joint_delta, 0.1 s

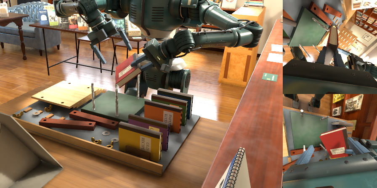R joints 88 17 -81 82 110 -79 40, 453 51 269, -22 45 -87, -35 79 50, 110. L joints 68 61 -70 99 126 -58 49, 481 163 246, 9 -82 -56, 41 -48 77, 24. Torso joints 488. Base. Camera 1364 686 603, -79 -45 -42, -50 87 2

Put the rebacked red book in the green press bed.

R491496494507489514507500 L476475504510540518385476
